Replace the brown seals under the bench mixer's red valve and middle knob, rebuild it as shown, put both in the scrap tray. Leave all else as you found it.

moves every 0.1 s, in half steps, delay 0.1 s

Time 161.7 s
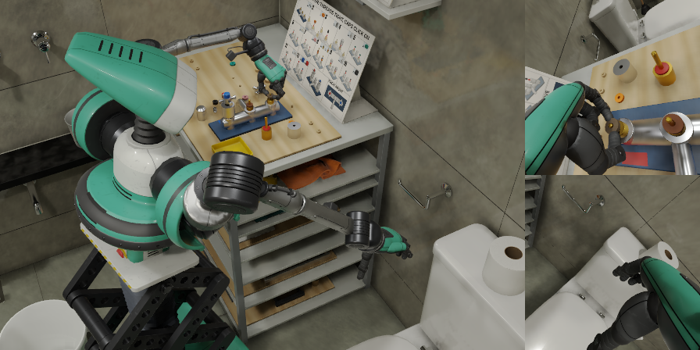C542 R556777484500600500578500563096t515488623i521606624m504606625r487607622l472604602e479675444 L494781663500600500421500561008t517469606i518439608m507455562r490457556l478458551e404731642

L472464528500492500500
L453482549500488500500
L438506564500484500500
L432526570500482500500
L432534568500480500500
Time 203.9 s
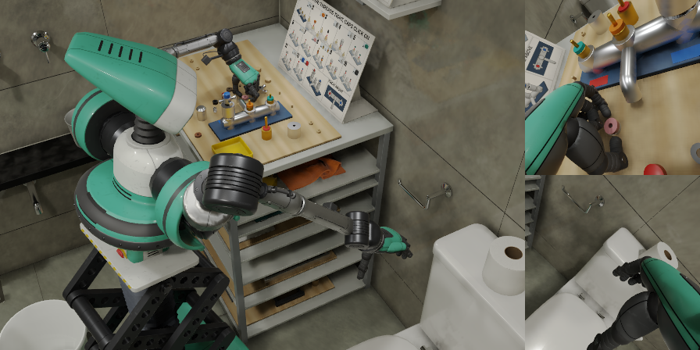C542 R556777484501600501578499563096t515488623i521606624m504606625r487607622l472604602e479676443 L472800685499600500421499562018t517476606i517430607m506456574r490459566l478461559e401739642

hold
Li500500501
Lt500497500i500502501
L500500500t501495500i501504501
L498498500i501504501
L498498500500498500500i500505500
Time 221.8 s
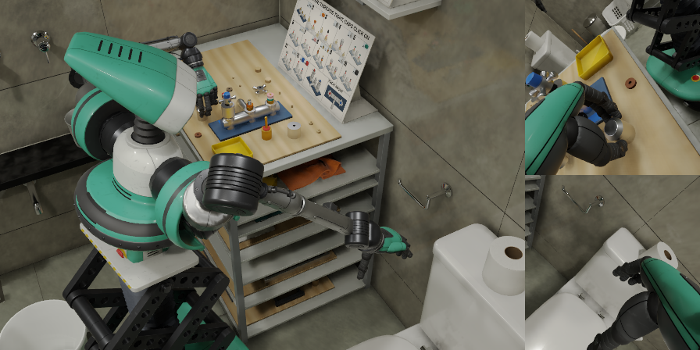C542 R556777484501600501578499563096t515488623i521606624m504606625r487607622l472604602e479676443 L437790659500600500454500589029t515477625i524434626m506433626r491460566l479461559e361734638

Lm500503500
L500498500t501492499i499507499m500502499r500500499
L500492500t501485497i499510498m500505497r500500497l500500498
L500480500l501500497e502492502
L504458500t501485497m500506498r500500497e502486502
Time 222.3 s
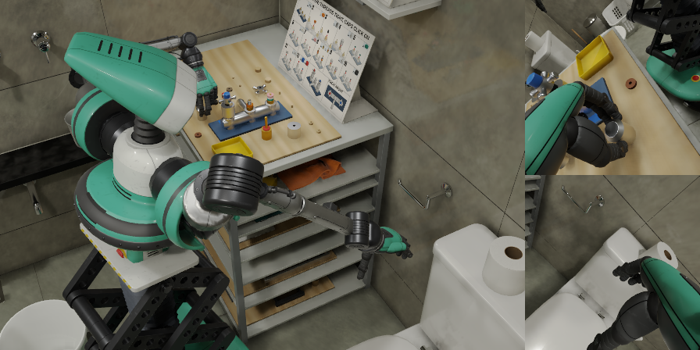C542 R556777484501600501578499563096t515488623i521606624m504606625r487607622l472604602e479676443 L437789659500600500454500589027t515478625i524437626m506436625r491460565l479461559e361734638

L508434497t502486497r500500497l501499497e504484502
L516416497t502484497i498509498m500507498
L526404496t503482496i498510497m499508497r499500497l500500498
L540406493t503481495i498511497r499500497l500500498
L552412493l500500498
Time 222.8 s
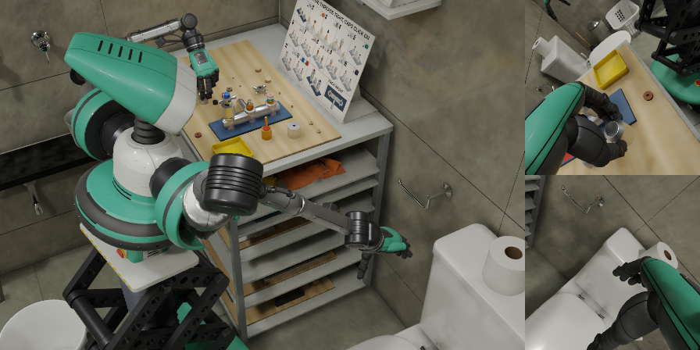C542 R556777484501600501578499563096t515488623i521606624m504606625r487607622l472604602e479676443 L441771658500600500454500589026t514477625i524437626m506436625r490460560l479460554e363729639

L565424490m500508497r500499498l500499498
L577438487
L591466486e581476511
L597492486i497512496r500499499l500499499e585480507
R500500500500500502500 L591524486e576494503
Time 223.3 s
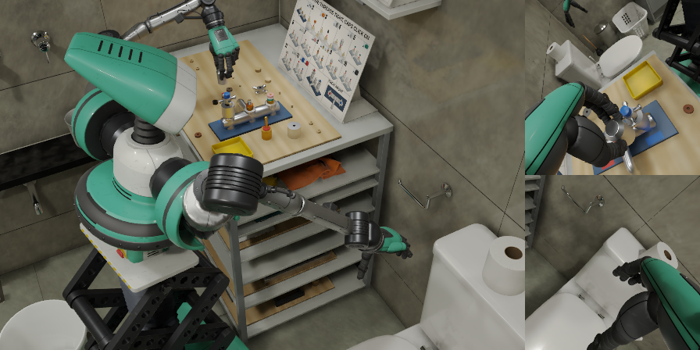C542 R556777484501600501578499563096t515488623i521606624m504606625r487607622l472604602e479676443 L460753656500600500454500589025t515476624i525437626m506436625r490459557l479459552e381723643

L577548489e560506500
L550564493r500498499
L524562496
L506540500
L500516500
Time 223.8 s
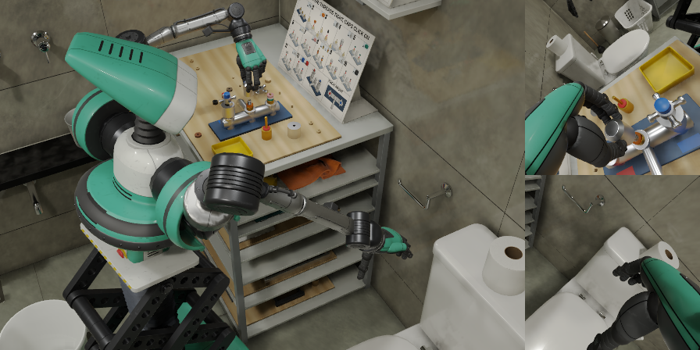C542 R557778484500600501578500563096t515488623i521606624m504606625r487607622l472604602e479676443 L477765653499600500454500589025t515477624i524437626m506436625r490457556l478459551e395725643

L500504500
hold
hold
hold
L498502498
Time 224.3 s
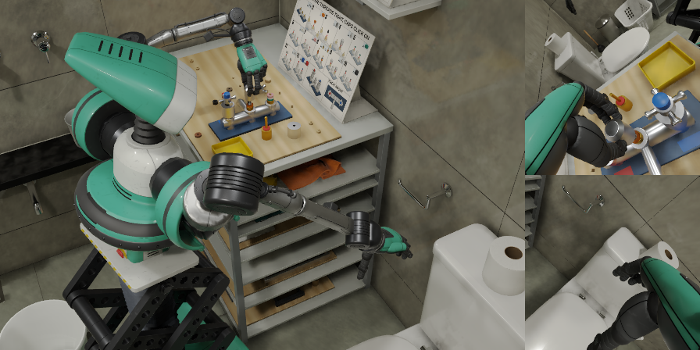C542 R556778484500600501578500563096t515488623i521606624m504606625r487607622l472604602e479676443 L478767653500600500454500589025t515477624i524437626m506436625r490457556l478459551e395726643

L496506496
L496508498
L498510500
L500510498
L500510498
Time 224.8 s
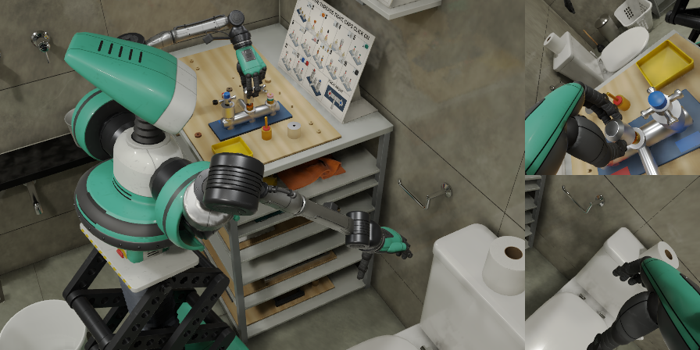C542 R556778484500600501578500563096t515488623i521606624m504606625r487607622l472604602e479676443 L477769653500600500454500589025t515477624i524437626m506436625r490457556l478459551e394727643

L500510500
L500510500
L500510500
L500510500
L500510500
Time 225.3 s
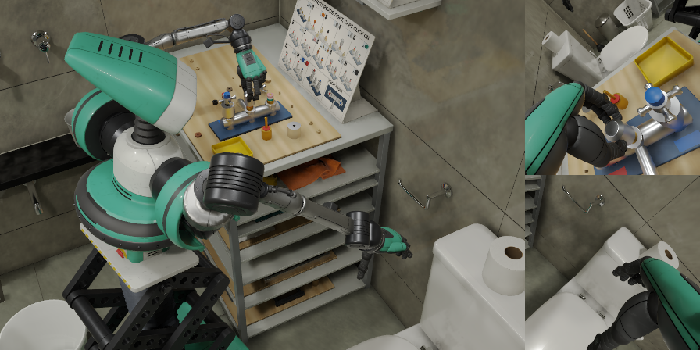C542 R556778484500600501578500563096t515488623i521606624m504606625r487607622l472604602e479676443 L477773653500600500454500589025t515477624i524437626m506436625r490457556l478459551e394728643

L498510500
L498510498
L500510498
L500508500
L500504500
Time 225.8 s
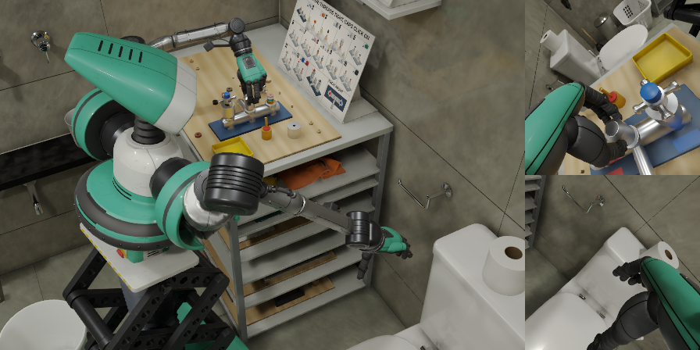C542 R556778484500600501578500563096t515488623i521606624m504606625r487607622l472604602e479676443 L477775653500600500454500589025t514477624i524438626m506437625r490457556l478459551e394729643

Lm500506498
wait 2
L498504500500548502500t504479495i498512496m500507498e550492493
L496504502500586502500t504478494m500507497
L498502500500564500500i498513496m500508497
R500500500 L498502500500524500500
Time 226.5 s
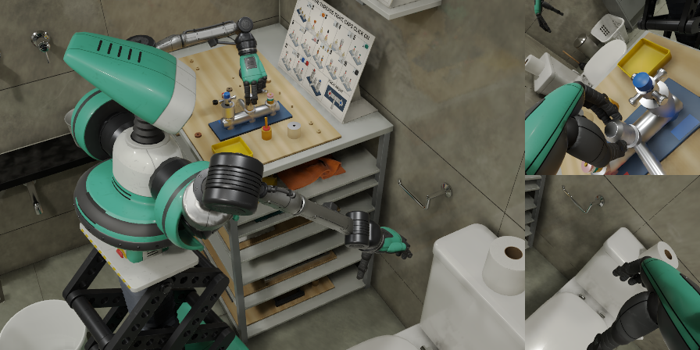C542 R556777484500600501578499563096t515488623i521606624m504606625r487607622l472604602e479676443 L477776653500600500484500599025t514477624i524437626m505437625r490457556l478459551e403728642

hold
hold
L498504500500500502500t501484496i498510496m500505498
Lt501494499i500503499m500502499
Lt501500500i500499500m500499500
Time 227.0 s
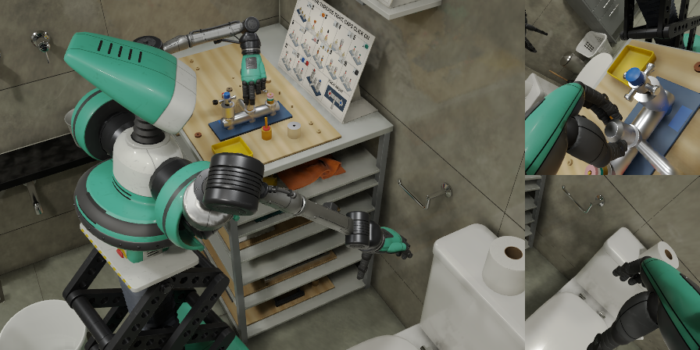C542 R556778484500600501578499563096t515488623i521606624m504606625r487607622l472604602e479676443 L477776653500600500494500600025t515477624i524438626m505437625r490457556l478459551e406729641

L498502502500492500500t501501500i500498500
L500502502500454500500t500501500i500498500m500498500
L500502502502412500500t500502500i500498500m500498500e409498514
L498498500502392500500t500503500i500497500m500497500
L498496500500390498500t500501500
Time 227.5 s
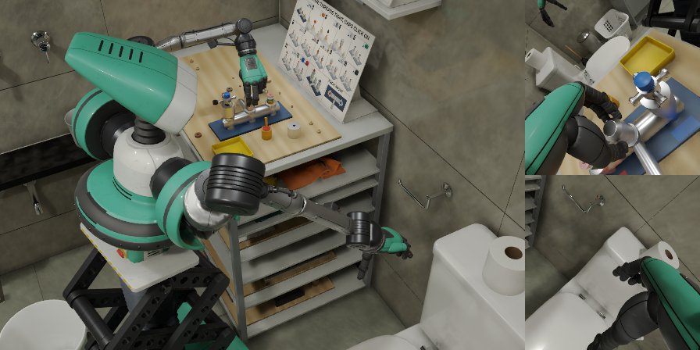C542 R557778484500600501578500563096t515488623i521606624m504606625r487607622l472604602e479676443 L477776653499600501462499592031t515479624i524434626m505434625r490457556l478459551e397729643

L502496500500390496500t500499500
L502498500500392498500t500498500e417488489
L502498500500400498500t500498500
L500496500500404496500m500499500r500500501l500500501
L500498500500406498500t500498500i500497500m500498500r500502504l500500503
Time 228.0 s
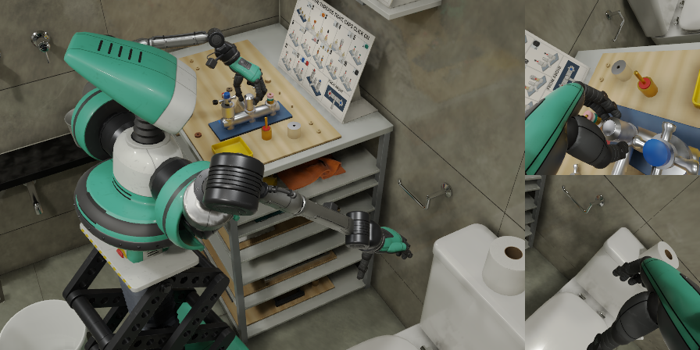C542 R556777484500600501578499563096t515488623i521606624m504606625r487607622l472604602e479676443 L477776653498600500402498517032t515479624i524432626m505432625r490457556l478459551e373727642

L500498502502408498500m501498500r500501503l500501503
L502498502502406500500
L502498500502400500500r500500502l501502503e541480507
L500498502502392500500t500499500i500501500l501502503
L500498504502390502500r500500502l501501503
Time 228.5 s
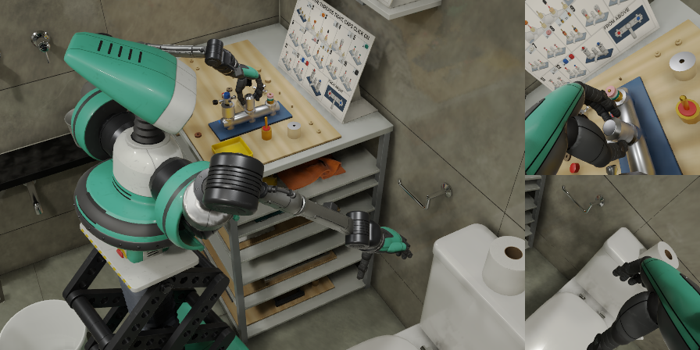C542 R556777484500600501578499563096t515488623i521606624m504606625r487607622l472604602e479676443 L477776654499600499425499434033t515477624i524429626m506430625r490458560l478460555e374724642

L500498502502400502500r500500502e588478504
L500498500502440502500l500500502
L500498500502478502500r500500502
L498500500
Lt500498500r500500502l500500501
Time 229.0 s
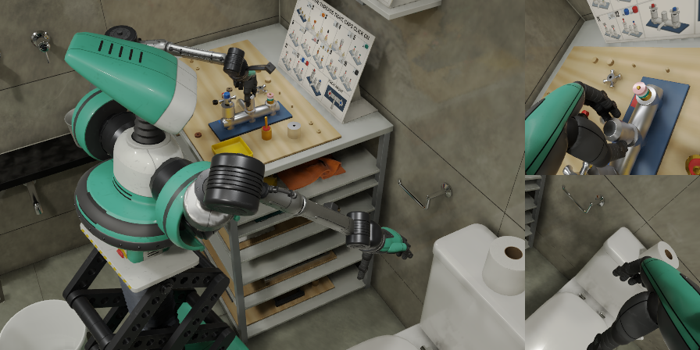C542 R556778484500600501578500563096t515488623i521606624m504606625r487607622l472604602e479676443 L477776654500600500484500401033t515478625i524430626m506430625r490459563l479461558e389721643

Lt500499500i500505500m500504500r500501502
L500500500i500507500m500505500
Li500507500m500505500
Li500502500m500505500
L500500500500502500500t500497500i499504499m500501500
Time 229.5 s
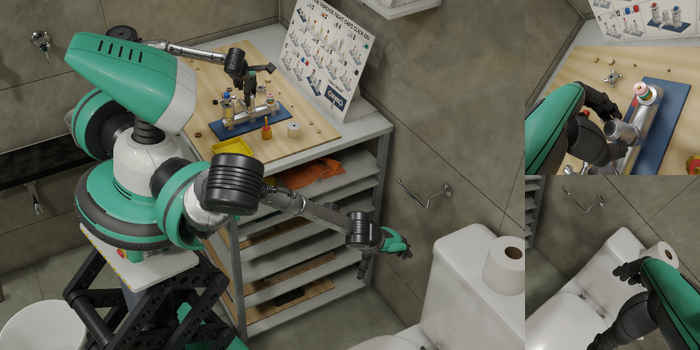C542 R556778484500600501578499563096t515488623i521606624m504606625r487607622l472604602e479676443 L477776654500600500484500401029t515478625i524435626m506434626r490459566l478461559e389721643

Lt501489498i499507498m500503498r500500499l501500499
L498500498500512500500t501482496i498510497m500506497r500500497l501500497
L500500498498550500500
L502500498498590500500i498511497m500507498r500500497l501500497e424516497
L500500498500608500500t501483496m500508498r500500497l501499497
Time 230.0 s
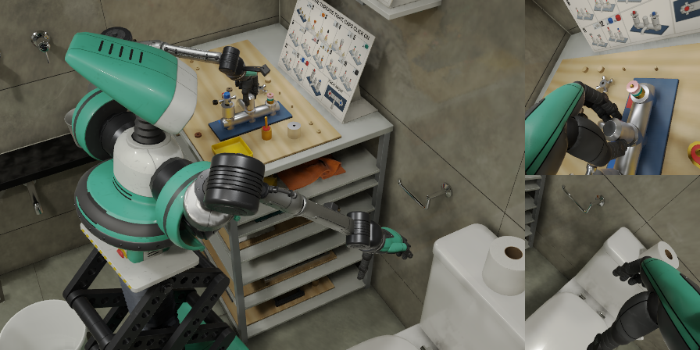C542 R557778484500600501578500563096t515488623i521606624m504606625r487607622l472604602e479676443 L477776654499600499459499409026t515476625i524436626m506435625r491460563l479461557e385722643

L500500496500610498500t501480495i498512496m499509497
L500500496498602498500t501479494i498514496m499510496r499500497l500500498e451512491
L500500498498594498500l500500498
L500498498500592498500r500499497
L498498498500590498500r500499498
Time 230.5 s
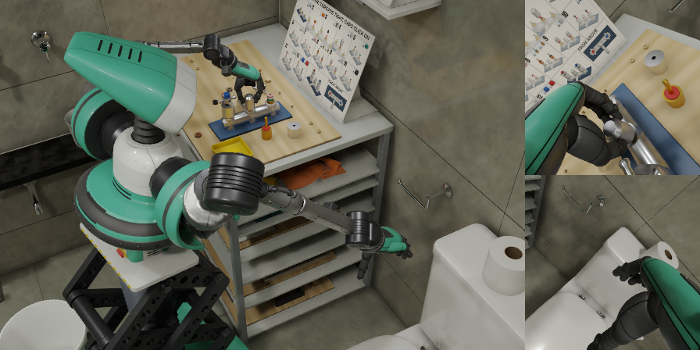C542 R556777484500600501578499563096t515488623i521606624m504606625r487607622l472604602e479676443 L477776654499600500402499481025t515475624i524436626m505436625r490460559l479461553e370725641

L500500498498590500500l500499499
L498500498498596500500
L498498498498604500500r500499499l500499499e575500511
L498500498498608500500
L498500498500610500500
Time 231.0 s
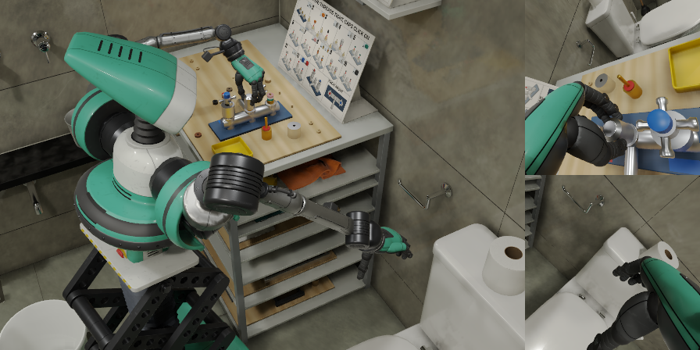C542 R556778484500600501578500563096t515488623i521606624m504606625r487607622l472604602e479676443 L477776653499600500425499566024t515475624i525437626m505436625r490458557l479459551e381728643

L498500498500612500500r499499499l500499499
L498498498500602500500e607498487
L500498498500560502500
hold
hold
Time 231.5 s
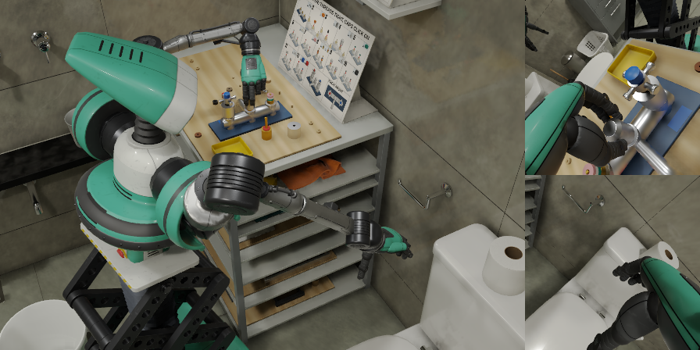C542 R557778484500600501578500563096t515488623i521606624m504606625r487607622l472604602e479676443 L477776653500600499494501600025t515476625i524437626m505436625r490457556l478458550e406728642

L498498500502500500500
hold
L500498500500500500500t500481495i498510496m501507497r500499500
Lt500484496i498509497m501505498
hold
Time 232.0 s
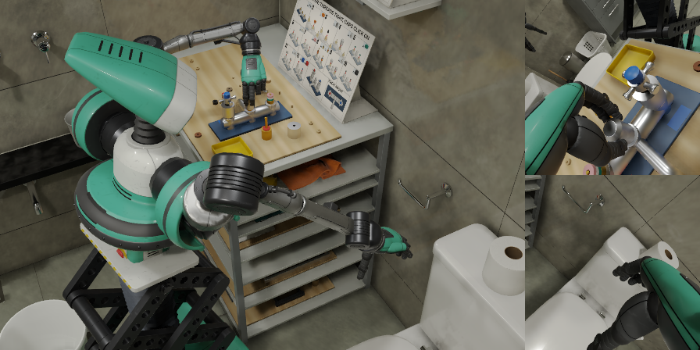C542 R556778484500600501578500563096t515488623i521606624m504606625r487607622l472604602e479676443 L477776653500600500494500600025t515476625i525437626m506436625r490457556l478458550e406728641

Lt500489497i499507498m500504498
Lt500497500i500502500m500502500
Lt500501500i500499500m499500500
Lt500501500m500499500
L500500500500490500500t500501500i500498500m500498500
L500500500500450500500t500502500i500498500m500497500
L500500500502410500500t500503500i500497500e407498514
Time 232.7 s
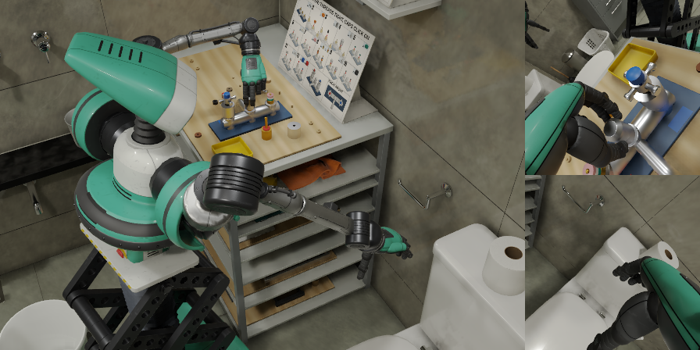C542 R556778484500600501578500563096t515488623i521606624m504606625r487607622l472604602e479676443 L477776653499600500486500599030t515479625i525434626m506434625r490457556l478458550e406728642

L498498500500392500500
L498498500500388498500t500499500i499496500m500498500r500500503l500500503
L498500500500390498500t500496500r500502506l500501503e397494493
L500498500500394498500i499499499r500504505l501502506
L502498500500402498500r500502505l500501503
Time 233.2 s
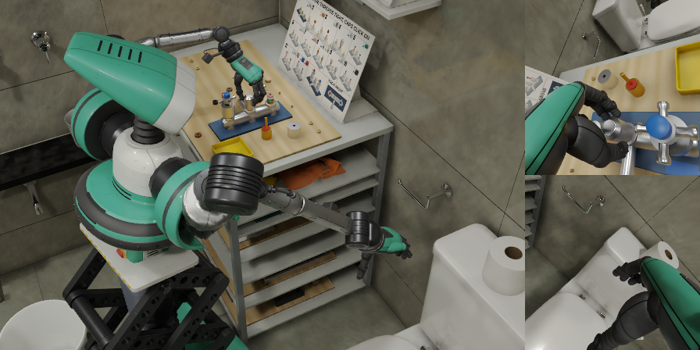C542 R556777484500600501578499563096t515488623i521606624m504606625r487607622l472604602e479676443 L477776653498600500409498542034t515478625i524429626m506430626r490458560l478459553e380728643

L500498500502408498500r500501504
L500500502502410498500r500499503l500500502
L500498502502412498500r500500502e490486497
L500500500502410500500
L500500500502402500500r500500501l501500501
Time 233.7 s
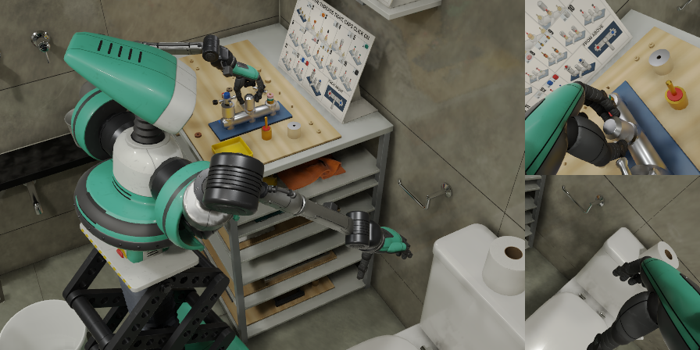C542 R556777484500600501578499563096t515488623i521606624m504606625r487607622l472604602e479676443 L477776654499600500409499458032t515477625i524430625m506430626r490460565l478460558e370726641

L498500502502394502500e557478510
L498498504502390502500
L498498504502396502500l500501501
L500498502502436502500
L500500500502476502500
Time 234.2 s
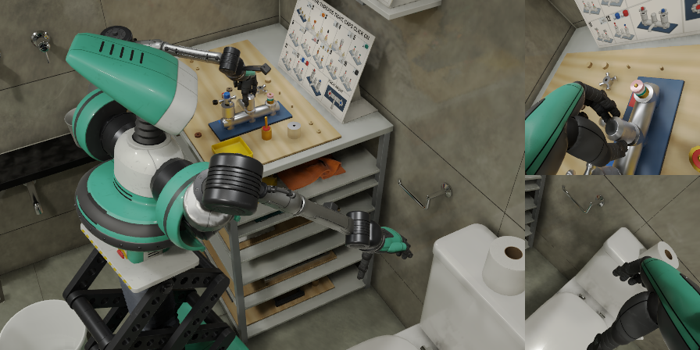C542 R557777484500600501578499563096t515488623i521606624m504606625r487607622l472604602e479676443 L477776654500600499480499402033t515478625i524430625m506430626r490460566l479461559e385721643

Lt500498499
hold
Li500502500m500503500
Lt500499500i500504500m500505500
Lt501500500i500504500m500505500
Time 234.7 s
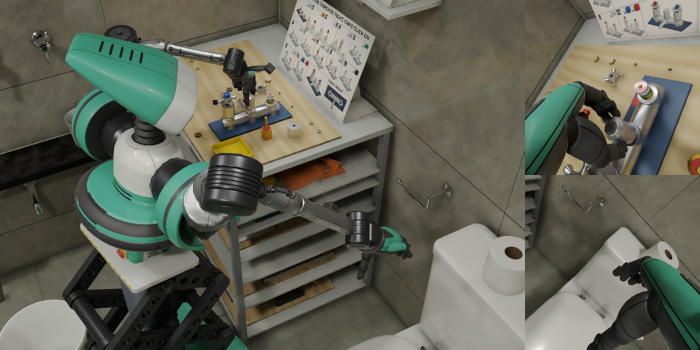C542 R556778484500600501578499563096t515488623i521606624m504606625r487607622l472604602e479676443 L477776654500600500485500401032t515478624i524431625m506432626r490460566l478461559e388720643

Li500504500m500505500
L500498500500502500500t500499500i500505500m500505500
Lt500499500i500499500m500506500
L500500498500508500500t500494499i500502499m500502498
L500500498500546500500t501486497i499505498m500504497r500500497l501500498e456504499
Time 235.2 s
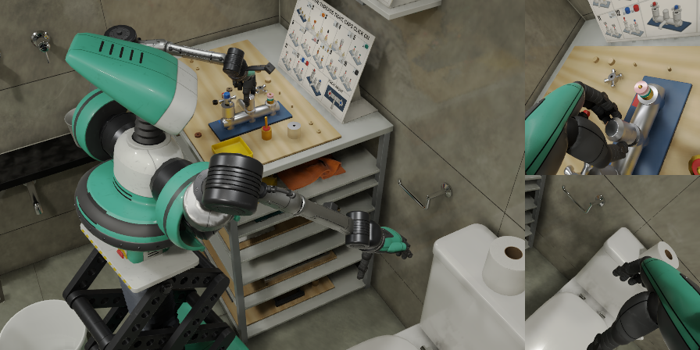C542 R556777484500600501578500563096t515488623i521606624m504606625r487607622l472604602e479676443 L477776654499600500483500401028t515479624i524434626m506438626r490460566l478461559e388720643

L502500496498588500500t501484497i499507499m500506497
L500498496498608500500t501486497i499506498r500500497l501499497
L502498496498610498500t501485497i499508498m500508497r500500497e429518490
L502498496500602498500t501485496i498511497m500510496r500500497l501500498
L502498494500592498500t501483495i498512497m500511495r500500497l500500498
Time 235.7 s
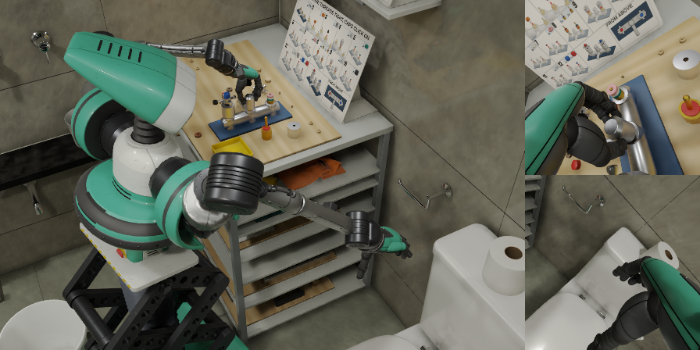C542 R556777484500600501578500563096t515488623i521606624m504606625r487607622l472604602e479676443 L477776654498600500415499447025t516475624i524434625m506436626r490460562l479460556e373724641

L500498494498588498500r500500497l500500498
L500498494498588498500i499511497l500500498
L500498494498590500500r500499497l500499498
L498498494498596500500e551502511
L498498494498604500500
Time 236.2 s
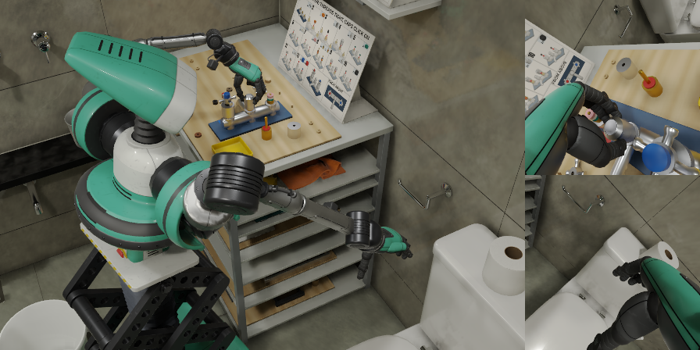C542 R556778484500600501578500563096t515488623i521606624m504606625r487607622l472604602e479676443 L477777654499600501404499528025t515475624i524435625m506436625r490459558l479460552e373727642

L498498494498608500500r500499499l500499499
L496498494498610502500e602504503
L496498494498612502500
L496498496500606502500t503482496r499499499
L496498496500568502500
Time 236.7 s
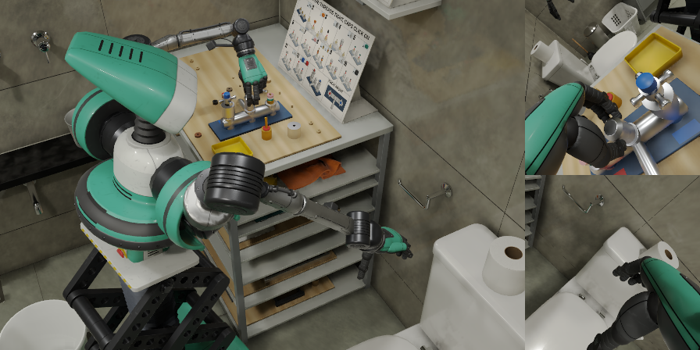C542 R557778484500600501578500563096t515488623i521606624m504606625r487607622l472604602e479676443 L477777653500600500474500596025t514476624i524436625m506437625r490458557l478458551e397728643

L496496498500526502500
Lt504480495i498508497m500509496
hold
L498498500500500500500
hold
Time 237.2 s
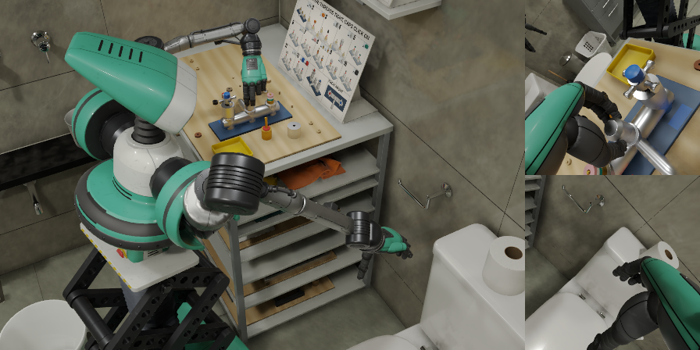C542 R556778484500600501578500563096t515488623i521606624m504606625r487607622l472604602e479676443 L477777653500600500495500600025t514476624i524436625m506437625r489458556l478458551e407729641

hold
hold
L498498500500500500500
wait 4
Lt502490498i499505499m500505498
L496498498500496502500t499500500i500501500m500501500
Lt500501500i500499500m500499500
L496498500500492500500t501501500i500498500m500498500
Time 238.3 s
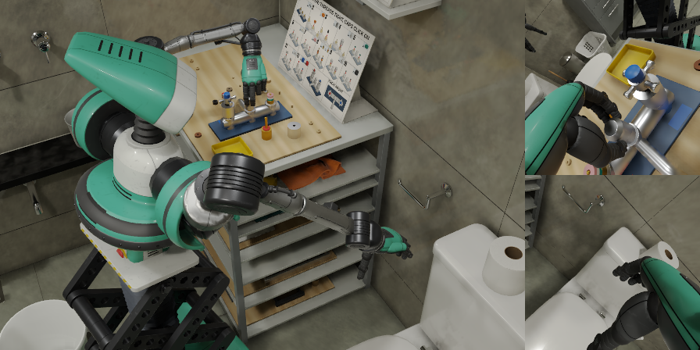C542 R556778484500600501578500563096t515488623i521606624m504606625r487607622l472604602e479676443 L477777653500600500494500600028t514478624i524435625m506437625r489458556l478458551e407729641

L498498500502454500500t501501500i500497500m500498500
L498500500502412500500
L498498502500392500500t500501500e390496509
L500496502500388498500t500500499
L500498500500390498500t500499500m500501499
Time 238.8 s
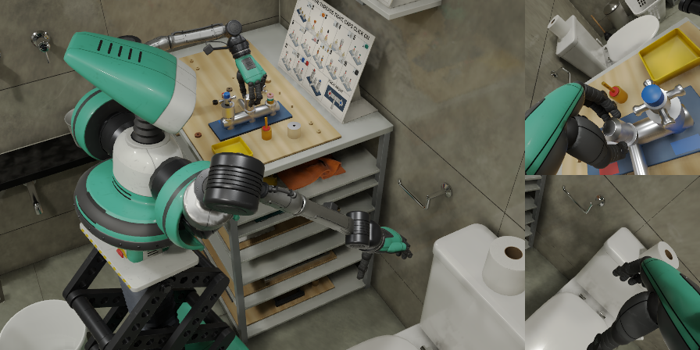C542 R556777484500600501578499563096t515488623i521606624m504606625r487607622l472604602e479676443 L477776653498600501435498576032t515479624i524432625m506433626r489458556l478458551e391729644

L500500500500392496500
L500498502500400496500e433490488
L500496500500408496500m500502499
L500498500500410498500m500502499
L500498500500408500500m500503499
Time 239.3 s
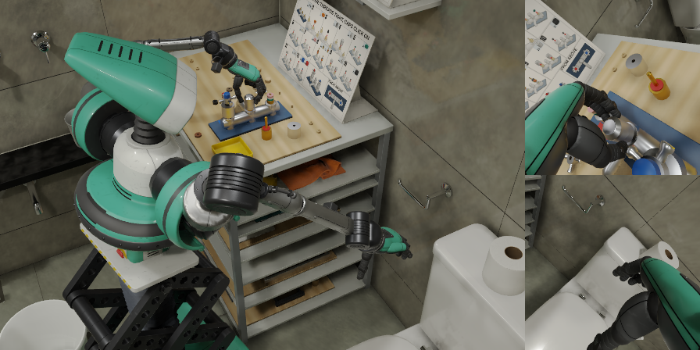C542 R556778484500600501578500563096t515488623i521606624m504606625r487607622l472604602e479676443 L477777654499600500400499493032t515478624i524432625m506432625r489458556l478458551e371727641

L500498500502406500500
L500498500502400500500m500503499e532480506
L498500500502392500500
L498498502502388500500m500503499
L498500500502396502500e589482506
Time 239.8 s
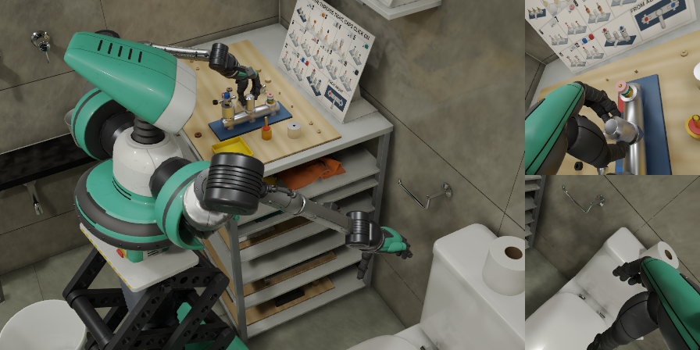C542 R556777484500600501578499563096t515488623i521606624m504606625r487607622l472604602e479676443 L477776654500600499448499415031t515478624i524431625m506434625r489458556l478458551e376723642

L500500500502436502500
L502498500502478502500m500501500
hold
Lm500499501
Lt500496500i500502500m500501501r501502510l501503509
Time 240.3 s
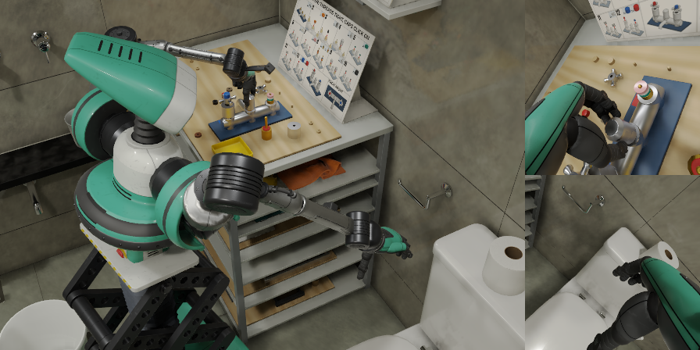C542 R556777484500600501578499563096t515488623i521606624m504606625r487607622l472604602e479676443 L476776654500600500484500401030t515479624i524432625m506435625r489458556l478458551e388721643

Lt500494500i500505500m500504501
Lt500499500m500505500
Lt501498500i499500500m500501500
Lt501490498i499503499m500504498r500500499l500499499
Lt502481495i499506498m500507496r500500497l500500497
L500500498500508500500t502477493i499509497m500510495l501500497
